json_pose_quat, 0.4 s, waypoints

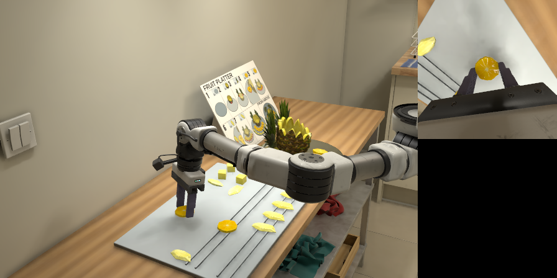R 771 262 56, 7 14 -99, 87 -50 -1, 50. Base. Camera 128 1129 718, 50 -78 -39, -85 -52 -4
{"arm": {"position": [0.771, 0.262, 0.056], "rotation": [0.043, -0.862, -0.500, -0.068], "gripper": 0.050}, "base": [0.000, 0.000, 0.000]}

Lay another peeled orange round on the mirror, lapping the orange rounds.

{"arm": {"position": [0.709, 0.123, 0.061], "rotation": [0.058, -0.862, -0.499, -0.069], "gripper": 0.048}}
